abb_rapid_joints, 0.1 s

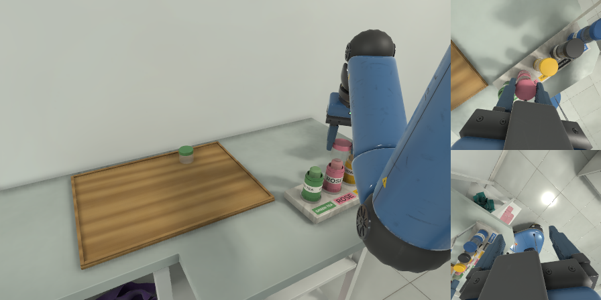R joints 0 38 77 0 -115 10, 637 -214 205, 0 0 -100, -17 -99 0, 94. L joints -5 6 115 2 -107 -7, 500 173 147, 24 -5 -97, -22 -98 0, 41. Torso joints 764. Base. Camera -103 397 475, 86 6 -51, 8 -100 1
T_ROB_R: MoveAbsJ [-0.2,38.2,77.1,0.0,-115.3,10.0], vmax, fine, tool0;
T_ROB_R: g_MoveTo 94.0;
T_ROB_L: MoveAbsJ [-4.9,6.3,114.8,1.8,-106.9,-7.1], vmax, fine, tool0;
T_ROB_L: g_MoveTo 41.1;
Set_torso [764.4];
Set_base [0.0,0.0,0.0];

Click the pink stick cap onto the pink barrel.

T_ROB_L: MoveAbsJ [-4.9,5.9,114.1,1.8,-105.9,-7.0], vmax, fine, tool0;
T_ROB_L: g_MoveTo 36.2;
